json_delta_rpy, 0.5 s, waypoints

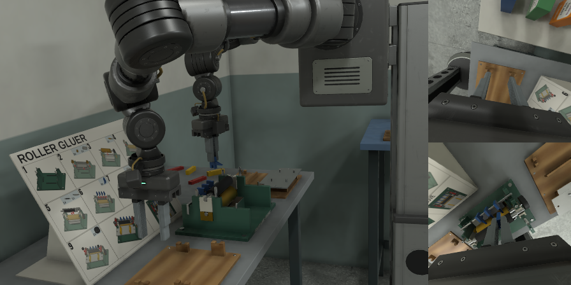R 438 -144 172, -1 -1 -100, -47 -88 1, 7. L 390 399 163, 0 0 -100, 100 -9 0, 38. Base. Camera -8 1212 527, 30 -93 -21, -95 -29 -7

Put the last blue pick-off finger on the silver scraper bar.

{"right": {"position": {"x": 24.5, "y": 97.0, "z": -19.2}, "rotation": {"roll": 0.4, "pitch": 0.0, "yaw": 21.2}, "grip": 0.00}, "left": {"position": {"x": -0.9, "y": -0.2, "z": -0.9}, "rotation": {"roll": 0.3, "pitch": 0.1, "yaw": -0.2}}, "base": {"forward": 0.0, "left": 0.0, "turn_left": 0.1}}
